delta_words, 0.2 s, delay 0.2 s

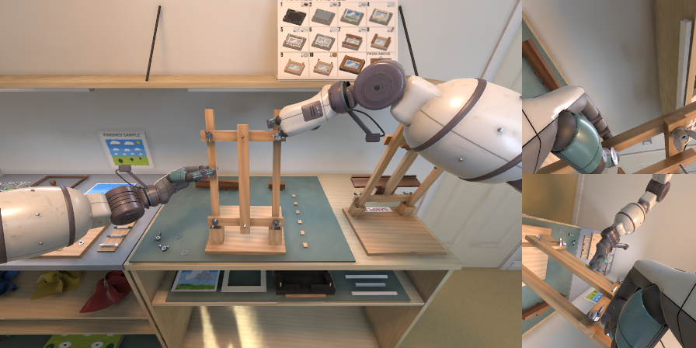R 59 179 563, -28 42 86, -92 14 -36, 0, tips 29 55 100, 26 60 154, 9 55 93. L -159 325 579, 98 -20 6, 0 -27 -96, 1, tips 22 -44 153, 24 -74 154, 9 -56 78. Base. Head 0 30. Camera 1445, 0 50 87, 100 0 0

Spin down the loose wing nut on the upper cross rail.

R right 13 down 17 near 5t500500500i500500500m500499500 L right 0 tipaway 0 close 1t499479493i504523491m500500500 B500500500
